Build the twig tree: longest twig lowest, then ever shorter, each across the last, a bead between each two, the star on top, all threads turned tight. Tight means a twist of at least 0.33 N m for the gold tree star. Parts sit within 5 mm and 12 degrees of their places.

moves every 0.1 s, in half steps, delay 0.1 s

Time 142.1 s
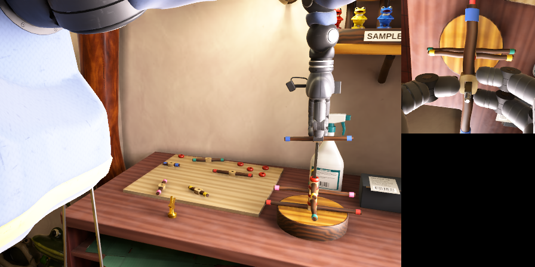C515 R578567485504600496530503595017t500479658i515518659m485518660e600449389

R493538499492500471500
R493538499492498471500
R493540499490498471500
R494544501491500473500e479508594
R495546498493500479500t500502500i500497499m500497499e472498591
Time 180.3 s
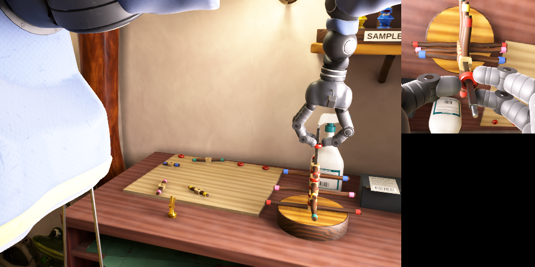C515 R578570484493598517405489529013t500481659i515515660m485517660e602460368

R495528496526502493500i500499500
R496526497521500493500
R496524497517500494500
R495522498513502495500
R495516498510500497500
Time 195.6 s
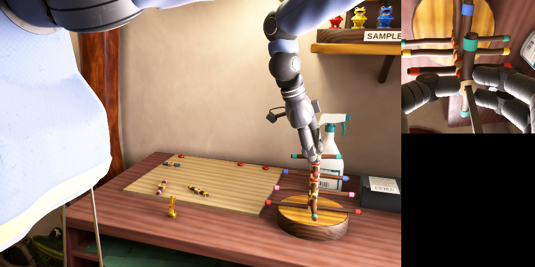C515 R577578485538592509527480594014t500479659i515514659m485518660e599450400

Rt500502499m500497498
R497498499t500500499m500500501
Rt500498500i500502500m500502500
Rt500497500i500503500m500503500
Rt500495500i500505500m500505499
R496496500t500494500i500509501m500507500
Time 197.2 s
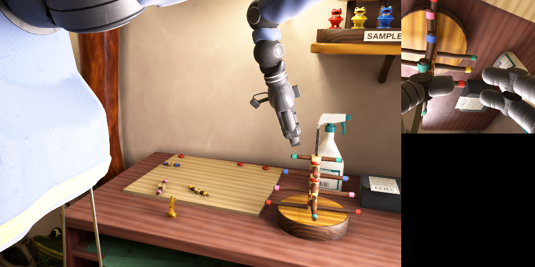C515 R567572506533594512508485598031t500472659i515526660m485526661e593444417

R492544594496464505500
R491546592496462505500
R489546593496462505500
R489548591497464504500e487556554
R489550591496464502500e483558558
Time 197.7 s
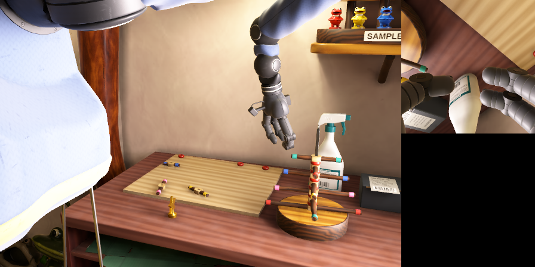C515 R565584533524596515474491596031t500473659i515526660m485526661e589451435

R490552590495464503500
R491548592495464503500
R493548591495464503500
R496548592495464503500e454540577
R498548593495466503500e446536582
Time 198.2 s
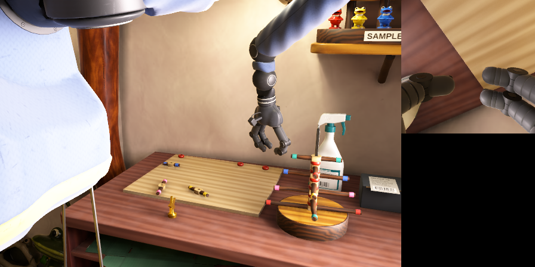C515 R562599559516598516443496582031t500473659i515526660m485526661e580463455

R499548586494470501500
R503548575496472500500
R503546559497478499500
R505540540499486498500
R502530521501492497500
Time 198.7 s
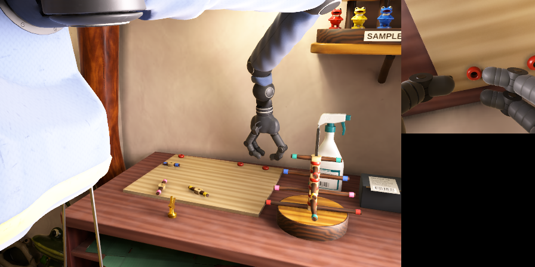C515 R562613581510599512423499564031t500473659i515526660m485526661e565473475

R500520509
R501508502
R500500500500500500500
hold
hold
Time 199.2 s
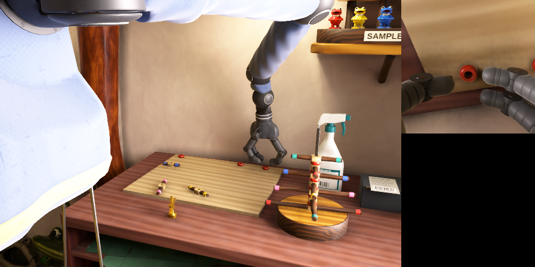C515 R563618585510599513421500561031t500473659i515526660m485526661e562478479

hold
hold
R498496496
hold
R499496498
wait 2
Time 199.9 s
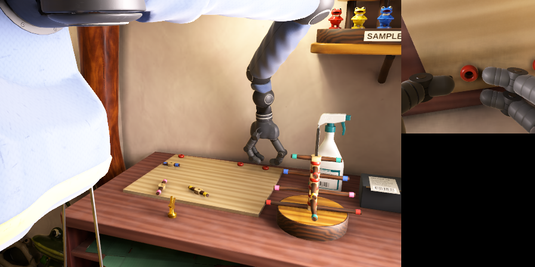C515 R563618584510599513421500561031t500473659i515526660m485526661e562478479

hold
R497504499
R498510501
R498516501e486516512
R497518499
R496512500
R497506499
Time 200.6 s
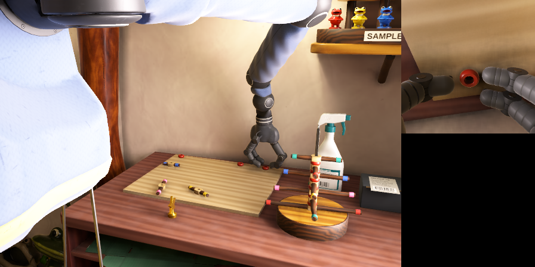C515 R563622585510599512421500561031t500473659i515526660m485526661e561480480

R497502499
hold
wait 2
Rt500506500i500495500m500494499
hold
Ri500495500
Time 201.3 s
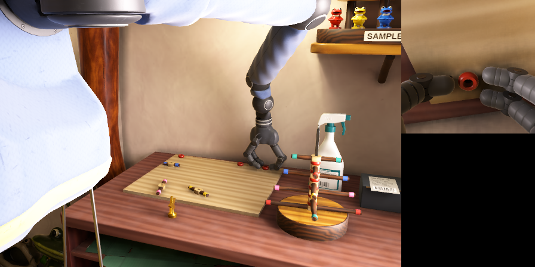C515 R563623585510599513421500561029t500474659i515525660m485525661e560481480

Rt500503500i500495500m500495500
Rt500502500i500495500m500495500
Rt500503500i500495500m500495500
Rt500503500i500495500m500495500
Rt500499500i500499500m500495500
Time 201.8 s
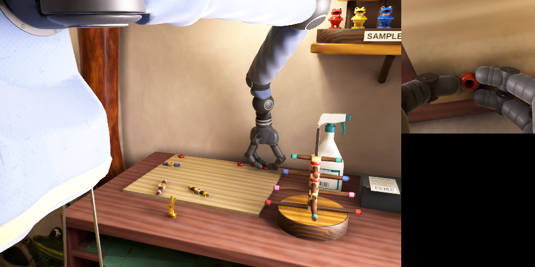C515 R563623585510599513421500561015t500480659i515517660m485517660e560481480

Rt500501498i500499499m500499499
hold
R499494498t500503499i500498500m500499499
R498486496i500498500
R497472490502500499500
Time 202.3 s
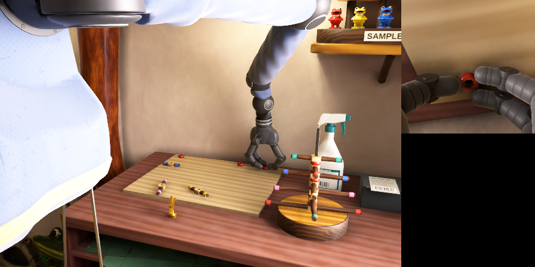C515 R563623585510599513421500561014t500480658i515516660m485516660e560481480

R496460484i500498499
R497450472501496497500
R500442460503494496500
R501438445503492496500e545466448
R504432433503490496500e554472434
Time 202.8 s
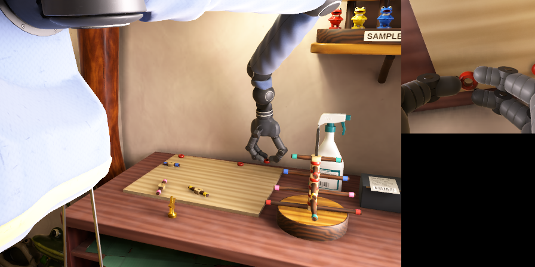C515 R563613579512598515419501559013t500480659i515516660m485515660e567472472

R505432423503490496500e555468424
R506434416501488497500e550460422
R505436414501488497500e551474415
R508438415501488497500e554492405
R510440414500490500500
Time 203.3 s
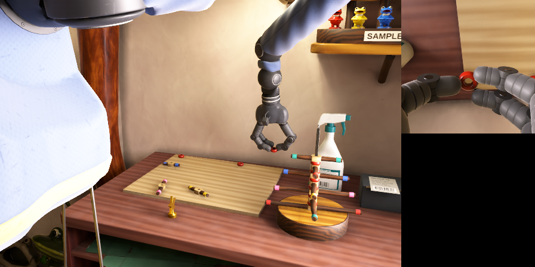C515 R565595558514597519414502551013t500480659i515516660m485515660e583461449

R512440413498490501500
R510438414496490502500
R512438413496492502500
R512438415496492502500e524474411
R513438417495492503500e520476413
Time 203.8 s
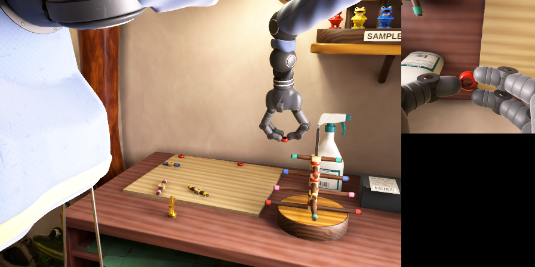C515 R569578534512597521409502542013t500480659i515516660m485515660e594455422

R513434417494492505500e518482412
R514432418494492505500e515484411
R512434418495490503500e510484414
R510434418495490503500
R511440420495494503500
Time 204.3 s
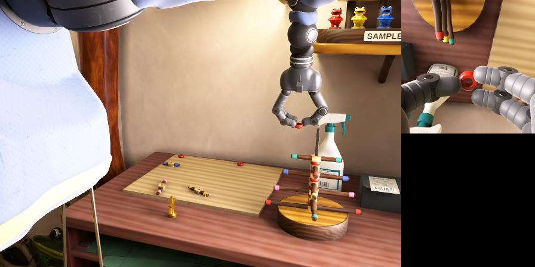C515 R573561511507598519406500534013t500480659i515516660m485515660e599449396

R512448422495494503500
R510462427494496501500e501498432
R508476437494498501500e498494445
R506486454496498500500e500504457
R501492468e501508468
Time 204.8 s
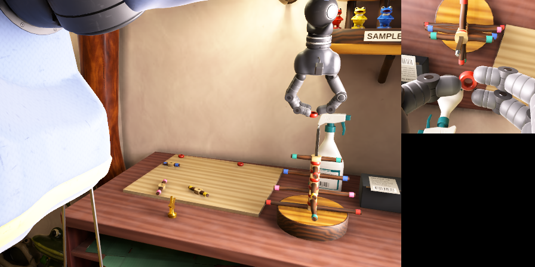C515 R576549491505598517404500529013t500480659i515516660m485515660e600448374

R500494482
hold
hold
hold
hold
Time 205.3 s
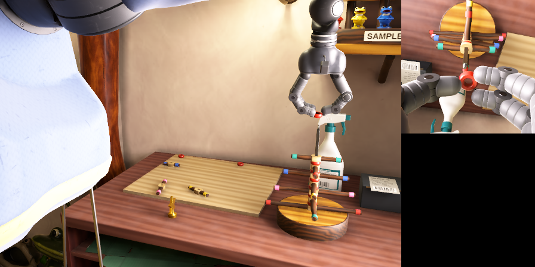C515 R577549486505599515404500529013t500480659i515516660m485515660e600449370

R498496496496500500500
R500498496491500500500
R501502497487500500500
R501506497482500500500
R501514497482500500500
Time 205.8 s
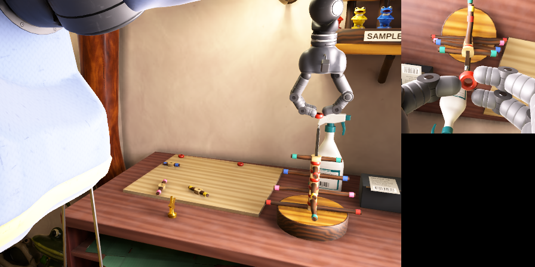C515 R577549485504599509404502528013t500480659i515516660m485515660e600447375

R501520497487500500500
R500520496
R498518496
R496516497
R495514498e501504502
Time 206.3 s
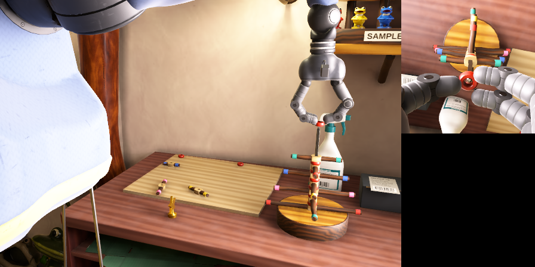C515 R578555484504600499404504528013t500480659i515516660m485515660e599446383

R496508500
hold
hold
hold
R496504497
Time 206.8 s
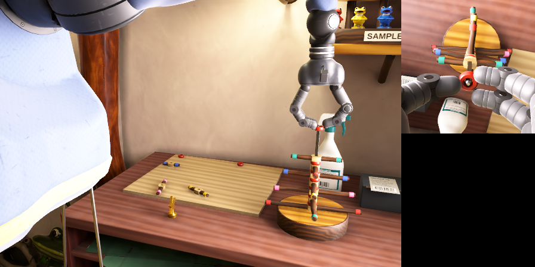C515 R578558485504600500404504528013t500480659i515516660m485515660e599446384

R496514497
R497526499502500499500
R496536497505500497500
R495540496513500495500
R497538495521500493500
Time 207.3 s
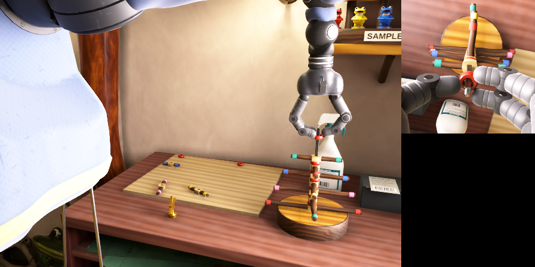C515 R578565485505600502404504528013t500480659i515515660m485515660e600449383

R496532493521500493500
R495526494520500494500
R495522498518498495500
R496518497514498497500
R496510497510500497500e502534465
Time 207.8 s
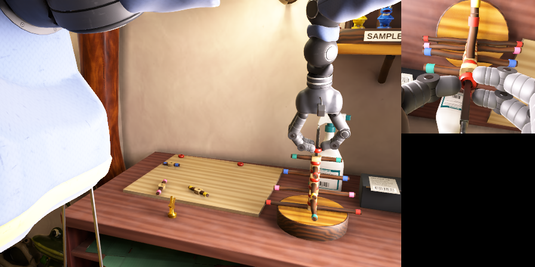C515 R578573484510598519404504528013t500480659i515514660m485516661e602458371

R496506497508500498500
hold
hold
Rm500497498
hold
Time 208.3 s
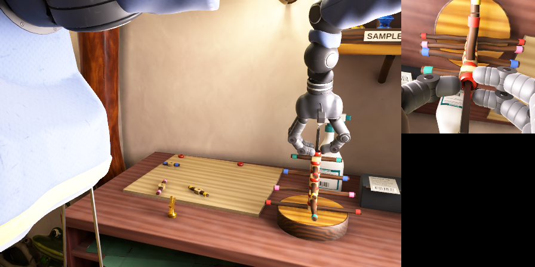C515 R578575484511597524404504528013t500480659i515514660m485517661e602463366

Rt500501500
Rm500499500
R497498499t500499500i500501500m500501500
Rt500498500i500503500m500503500
Rt500496500i500504500m500504500
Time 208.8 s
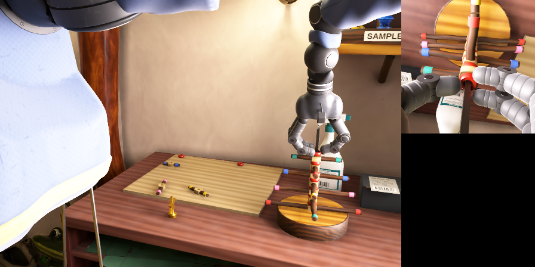C515 R578575484511597524404504528014t500480659i515515660m485517661e602463366

Rt500493500i500509500m500508500
R496496497i500509500m500508499
R494492492
R490484485m500502499
R484476474
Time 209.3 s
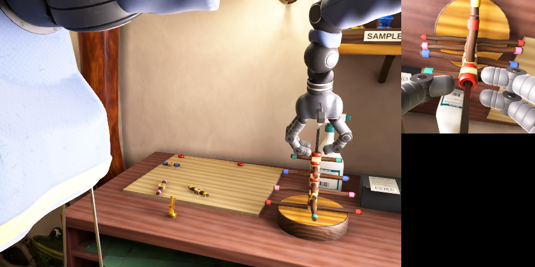C515 R577574483511596524404504528030t500473659i515525660m485526660e602463365

R476472467
R457472468
R436474477498498501500
R417484500496496502500
R405494522496494502500e503468572
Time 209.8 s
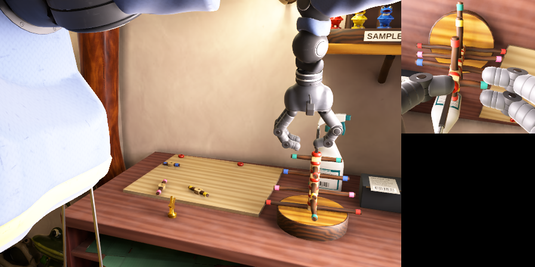C515 R566568476511596524404504528031t500472659i515525660m485526660e601463360

R403506539496494502500
R405510547496496502500
R406514548497496504500
R408516552499496503500e488484616
R410518553499496503500e481486620
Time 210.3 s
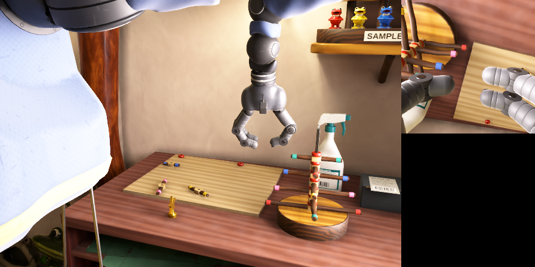C515 R540571488508597522403503523031t500473659i515525660m485526660e601455390

R412520557499496503500e475494618
R413522558499496503500e473504613
R414524556499496503500e466510612
R415524557499496503500e463510607
R415526557e459516604
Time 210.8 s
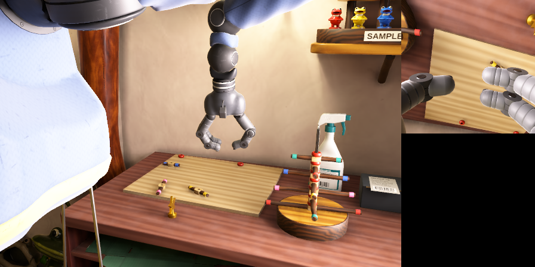C515 R516578504506598520402502520031t500473659i515525660m485526660e592452426

R417530556501496502500e455518600
R419532557501496502500
R419536557498496501500
R418538556498496501500
R420544555e447536581
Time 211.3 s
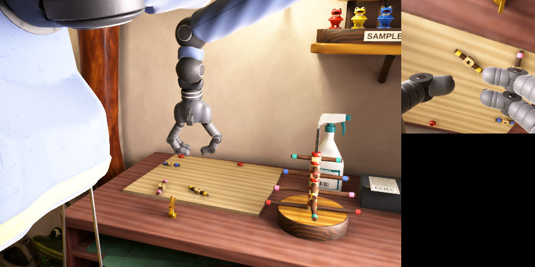C515 R494588521505598518401502517031t500473659i515525660m485526660e577456457

R424548553501498502500e445540576
R427552551501496502500e445546569
R432558546501496502500e448552561
R441562542e452554552
R450564535501498502500
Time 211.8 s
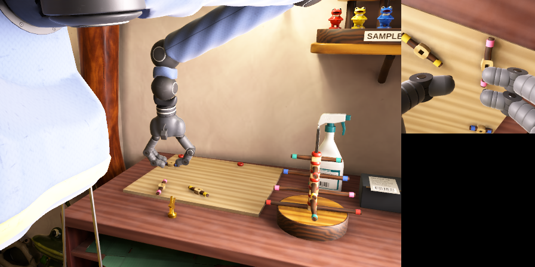C515 R474603535503598517401501514031t500473659i515525660m485526660e560468480

R464558523
R480550513500498500500
R489536505
R494522501
R497508499
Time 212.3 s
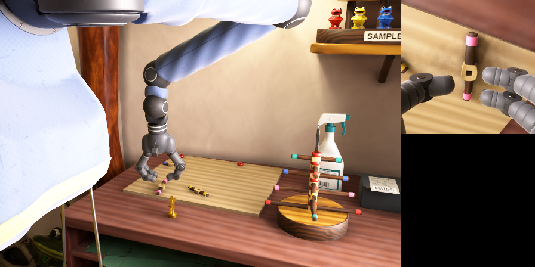C515 R467617540503599517401500513031t500473659i515525660m485526660e552480488

hold
R497498499
hold
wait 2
R499504498500502500500
R500510500e502508499
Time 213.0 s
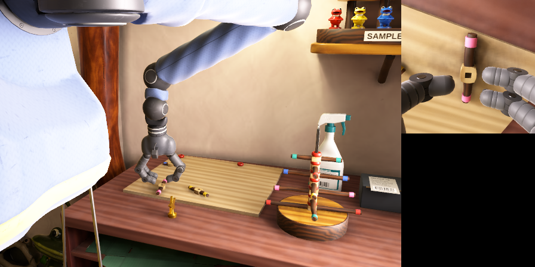C515 R467618540502598517401500513031t500473659i515525660m485526660e552481488

R498516501e498512501
R497518499e502516499
R496516497e502514499
R497508499
R497504499
